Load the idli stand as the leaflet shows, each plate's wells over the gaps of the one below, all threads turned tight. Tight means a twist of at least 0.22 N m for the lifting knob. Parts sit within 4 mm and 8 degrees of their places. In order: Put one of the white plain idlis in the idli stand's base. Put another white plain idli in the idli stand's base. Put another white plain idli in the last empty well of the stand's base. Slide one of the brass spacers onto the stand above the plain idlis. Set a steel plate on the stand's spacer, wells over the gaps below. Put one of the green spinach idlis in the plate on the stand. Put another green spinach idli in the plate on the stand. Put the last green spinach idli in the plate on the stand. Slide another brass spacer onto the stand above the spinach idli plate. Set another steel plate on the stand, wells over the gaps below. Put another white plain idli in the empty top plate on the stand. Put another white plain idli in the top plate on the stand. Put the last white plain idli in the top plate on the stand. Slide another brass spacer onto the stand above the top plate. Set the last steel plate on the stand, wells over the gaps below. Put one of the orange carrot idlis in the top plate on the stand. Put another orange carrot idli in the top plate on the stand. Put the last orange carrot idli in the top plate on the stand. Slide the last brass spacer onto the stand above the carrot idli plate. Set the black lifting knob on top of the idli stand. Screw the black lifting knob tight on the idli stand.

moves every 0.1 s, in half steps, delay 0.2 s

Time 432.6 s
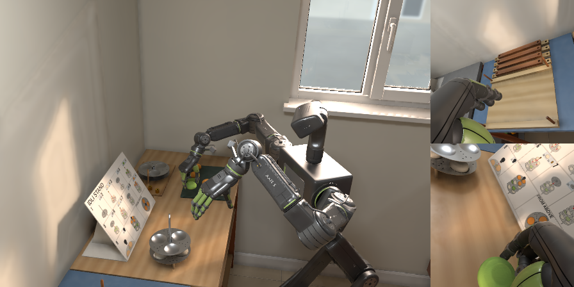C527 R476766670512598487423501436030t515516624i515577625m506545566r490541559l479541553e549712732 L503691521501600500595499533096t515512623i521394624m504394625r487393622l472396602e577684490

R467492376e407502447 Le502500499
R466492374
R465492377
R467496376
R465494377
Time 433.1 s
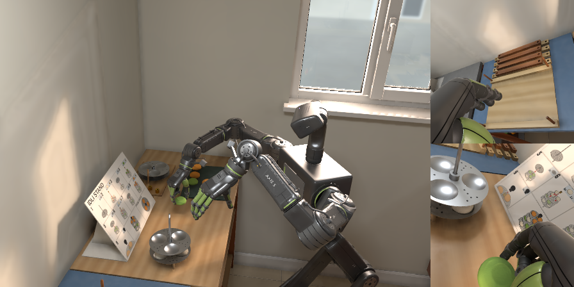C527 R467765639511598487423500436030t515516624i515577625m506545566r490541559l479541553e528713720 L503691521501600500595499533096t515512623i521394624m504394625r487393622l472396602e577684490

R465494377e426498401
R464496379e435496394
R464496388e449500398
R467496403e462502407
R474496428e473500425
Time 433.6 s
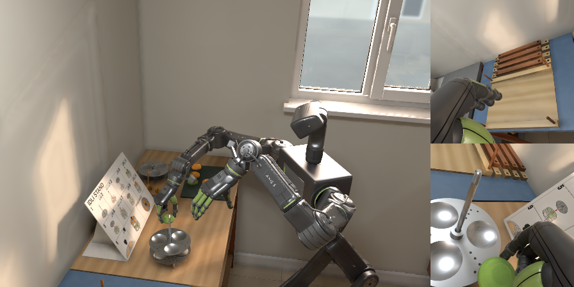C527 R455764602512598487423501436030t515516624i515577625m506545566r490541559l479541553e504713688 L503691521501600500595499533096t515512623i521394624m504394625r487393622l472396602e577684490

R484498455
R492498481
hold
hold
hold
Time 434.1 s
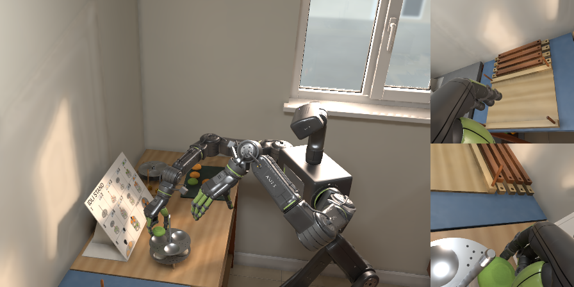C527 R450764587511598487423500436030t515516624i515577625m506545566r490541559l479541553e500713676 L503691520501600500595499533096t515512623i521394624m504394625r487393622l472396602e577684490

R502498501
Rt499505500i501494500r500501500
hold
R503498503
hold
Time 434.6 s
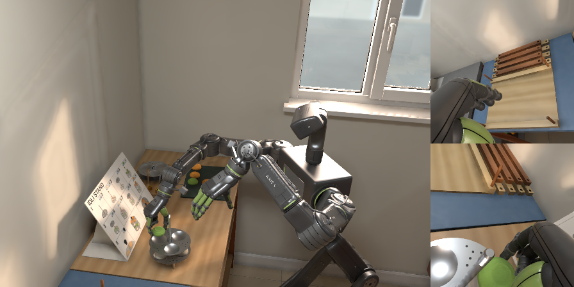C527 R450764587511598487423500436030t514515624i515577626m506545566r490542559l479541553e500714676 L503691520501600500595499533096t515512623i521394624m504394625r487393622l472396602e577684490

hold
hold
R504514499
R505530496t501506499
R504532499
R502524499t501505499i500496499
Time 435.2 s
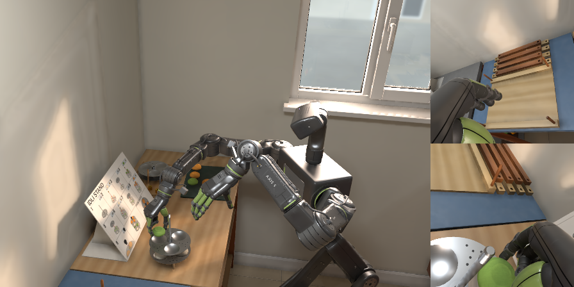C527 R450766587511598487423500436030t514515624i515577626m506545566r490542559l479541553e500714677 L503691520501600500595499533096t515512623i521394624m504394625r487393622l472396602e577684490

R502512501t500501500i500499500
Rt500499500i500501500
R502498501t499496500i500503500
Rt499495500i500505500
Rt500492500i500509500m500499504r500499503l500499502
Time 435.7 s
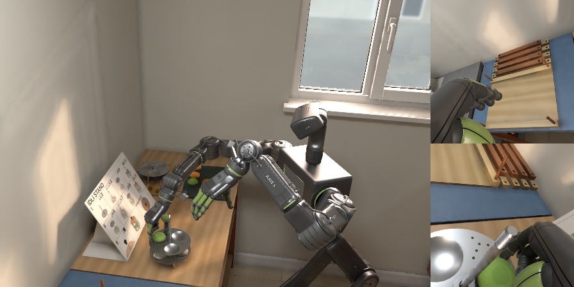C527 R450772587511598487423500436032t514514624i515579626m506545566r490542559l479541553e500717676 L503691520501600500595499533096t515512623i521394624m504394625r487393622l472396602e577684490

Rt501495500i500506500m500499505r500498503l500499504
Rm500500506r500498504
Rm500500504r500499503l501499504
Rm500500503
Rr500500502
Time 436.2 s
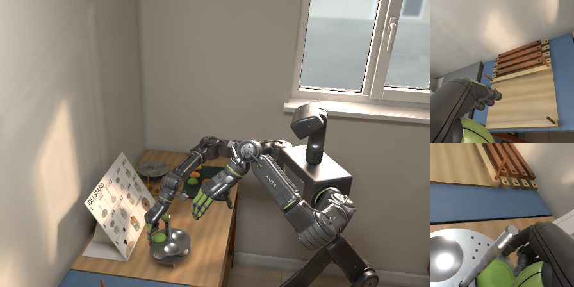C527 R450772587511598487423500436043t514507624i515587626m506544571r490540562l478540557e500717676 L503691520501600500595499533096t515512623i521394624m504394625r487393622l472396602e577684490

Rl500500501
Rr500501501
R502494501r500501501
R503480511
R506466527t500498501i500502500
R515462558
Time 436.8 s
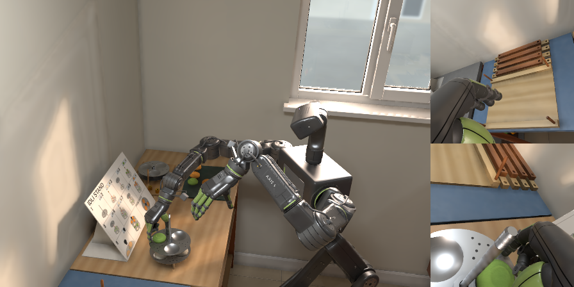C527 R451771587511598487423500436043t515507624i515586626m506544574r490540566l479539560e500717676 L503691520501600500595499533096t515512623i521394624m504394625r487393622l472396602e577684490

R522466587t500499500
R524476608e537486589
R526488615e549492594
R527496619e557498592
R529504619
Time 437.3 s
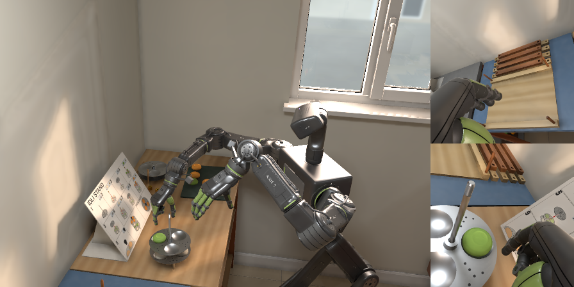C527 R456763612511599486423499436045t515506624i515588626m506544574r490540566l479539560e509713699 L503690521501600500595499533096t515512623i521394624m504394625r487393622l472396602e577684490

R529508617
R529510617
R529514617
R527516617
R526518615
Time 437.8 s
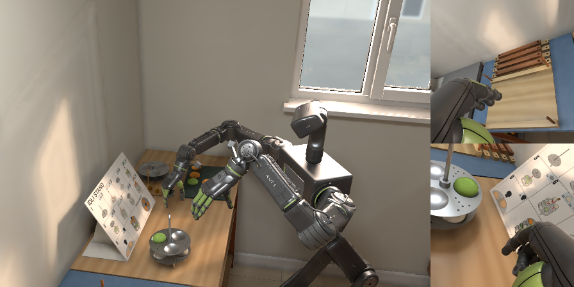C527 R463766645511598486423500436045t515505624i515588626m506544574r490540566l479539560e529714721 L503691521501600500595499533096t515512623i521394624m504394625r487393622l472396602e577684489

R526518615
R528518615
R528520615
R526520615
R526520615e547496517
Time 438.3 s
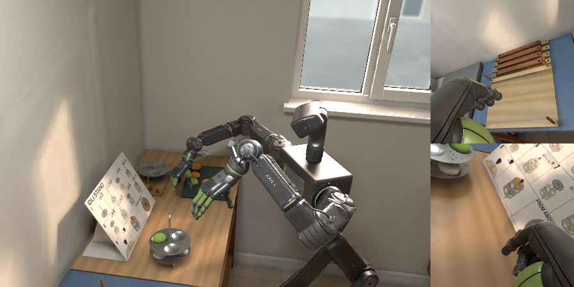C527 R470772677511598486423500436045t515505624i515588626m506544574r490540566l479539560e549712732 L503691521501600500595499533096t515512623i521394624m504394625r487393622l472396602e577684490

R526520615e544498514
R526516613e534500511
R523512604e523498508
R519510590e514500504
R514506567e507502502
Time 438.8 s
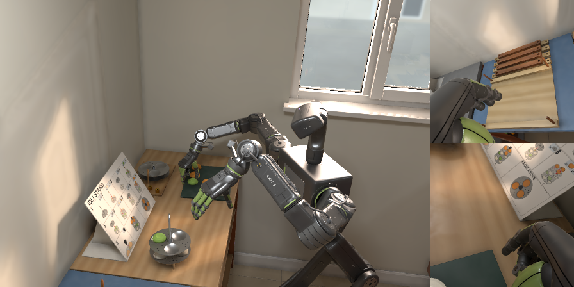C527 R476777706511598486423500436045t515505624i515588626m506544574r490540566l479539560e559711735 L503691521501600500595499533096t515512623i521394624m504394625r487393622l472396602e577685490

R510504541
R506500519
hold
hold
hold
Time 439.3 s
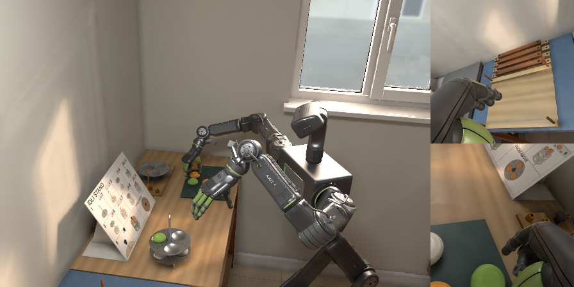C527 R478779719511598486423500436045t515505624i515588626m506544574r490540566l479539560e561711735 L503691521501600500595499533096t515512623i521394624m504394625r487393622l472396602e577684490

hold
hold
R503498497
R503496495
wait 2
R502498499
R502502499
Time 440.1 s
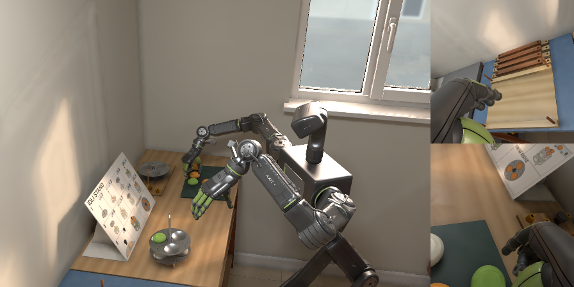C527 R478778719511598486423500436045t515505624i515588626m506544574r490540566l479539560e561711735 L503691521501600500595499533096t515512623i521394624m504394625r487393622l472396602e577684490

R502518499
R500534500t500505500i500496500
R500538500
R502532499
R502518499t500504500i500496500
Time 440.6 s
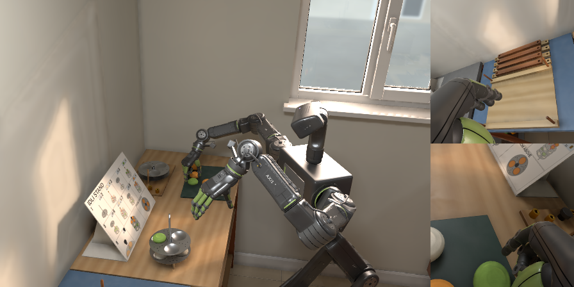C527 R478784719511598486423500436042t515508624i515586626m506544574r490540566l479539560e559712735 L503691521501600500595499533096t515512623i521394624m504394625r487393622l472396602e577684490

Rt500504500i500496500
Rt500504500i500496500
Rt500503500i500496500
Rt500503500i500495500
Rt500504500i500498500
Rt501503500i500497500l500500499
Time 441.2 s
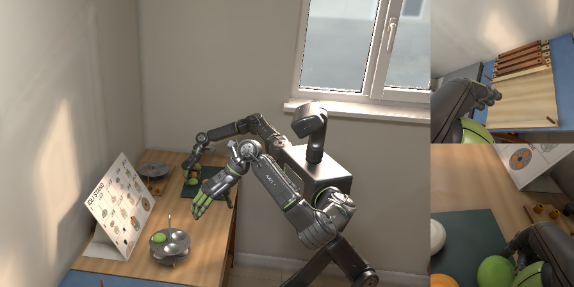C527 R478788719511598486423500436033t515514624i515580626m506544574r490540566l479539560e557712735 L503691521501600500595499533096t515512623i521394624m504394625r487393622l472396602e577684490

Rt501505499i501495499m500500497r500500497l501500497
hold
Rt500506499i500493499m500500497r500500497l501500497
Rt500506500m500500497r500500497l500500498
Rm500500497l500501498
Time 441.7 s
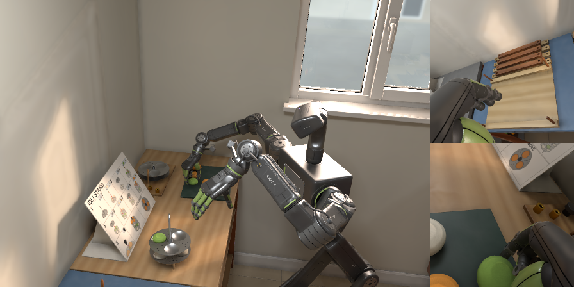C527 R478788719511598486423500436031t515515624i515578625m506544572r490540564l479539557e557712735 L503691521501600500595499533096t515512623i521394624m504394625r487393622l472396602e577684490

R503494497m500500497r500501498
R502478487500502500500
R500460473500504500500m500500498r500501498l500501499
R497450442500510500500
R494448412500514500500
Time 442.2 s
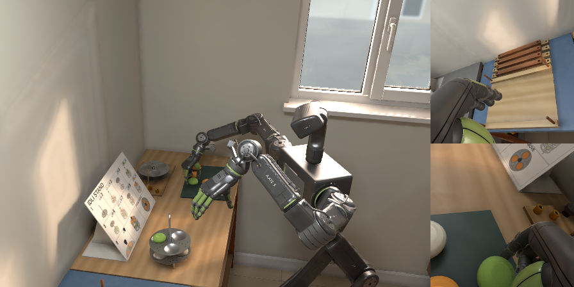C527 R478785717511598486423500437030t515515624i515577625m506544567r490541560l479540555e560712735 L503691521501600500595499533096t515512623i521394624m504394625r487393622l472396602e577684490

R494452391500518500500
R493460381500522500500
R495466378498526501500
R494472376498526501500
R496476374500528500500
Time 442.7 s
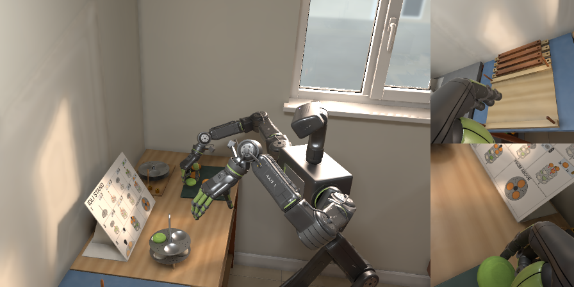C527 R476774694509599486415500448030t515515624i515577625m506544566r490541559l478541554e561709736 L503691521501600500595499533096t515512623i521394624m504394625r487393622l472396602e577684490

R496480374500530500500
R496482374498532501500
R496484374498532501500e404524458
R494486375500530500500e391518443
R494488375500530500500e385520424
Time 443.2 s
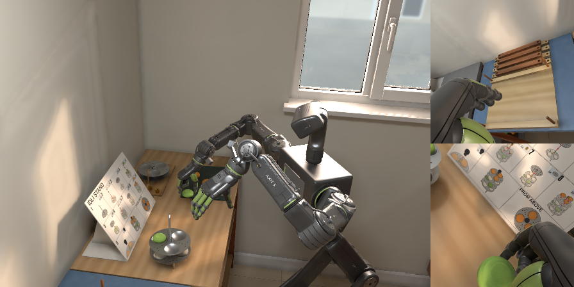C527 R474768660505598483404500472030t515515624i515577625m506544566r490541559l478541554e547713731 L503691521501600500595499533096t515512623i521394624m504394625r487393622l472396602e577684490

R496490374500530500500e387524409
R498492375500528500500e392520390
R496490374500526500500e401514379
R494492376500524500500e416516366
R495490385501520502500e435506373
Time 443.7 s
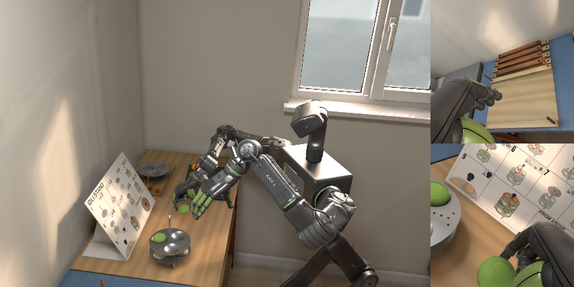C527 R472766625500598483400500499030t515515624i515577625m506544566r490541559l478541554e517718708 L503691521501600500595499533096t515512623i521394624m504394625r487393622l472396602e577684490

R496492397501516502500
R498494425500510500500
R498494452498506501500
R500496479
hold
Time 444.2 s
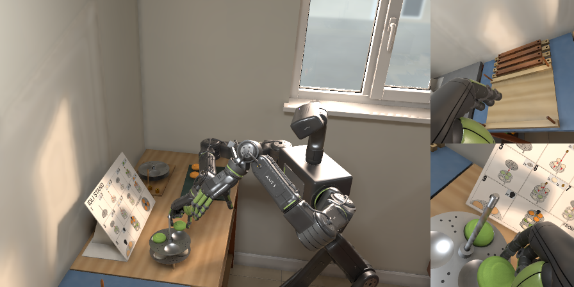C527 R470764595497599483401500517030t515515624i515577625m506544566r490541559l478541554e500720675 L503691520501600500595499533096t515512623i521394624m504394625r487393622l472396602e577684490

hold
hold
hold
Rt499506499i501495500
R501498502
